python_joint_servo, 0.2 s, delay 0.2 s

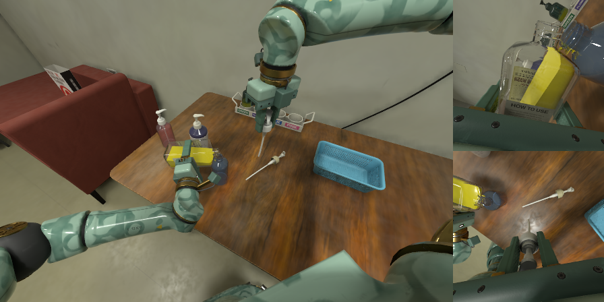R joints 141 47 -126 113 -94 93 -162, 453 -240 280, -1 0 -100, 15 -99 0, 29. L joints 69 14 -105 98 -10 -91 -127, 555 -46 141, 96 -29 -1, -7 -18 -98, 72. Torso joints 273. Base. Head -20 48. Camera 168 -27 556, 63 -23 -74, -34 -94 0
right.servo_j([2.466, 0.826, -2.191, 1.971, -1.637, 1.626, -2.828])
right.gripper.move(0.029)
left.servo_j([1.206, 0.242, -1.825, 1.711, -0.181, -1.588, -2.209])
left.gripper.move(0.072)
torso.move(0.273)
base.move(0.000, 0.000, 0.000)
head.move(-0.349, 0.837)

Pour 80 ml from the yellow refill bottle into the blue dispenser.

right.servo_j([2.467, 0.826, -2.191, 1.972, -1.637, 1.625, -2.827])
right.gripper.move(0.023)
left.servo_j([1.265, 0.235, -1.854, 1.751, -0.128, -1.659, -2.388])
left.gripper.move(0.066)
head.move(-0.347, 0.837)
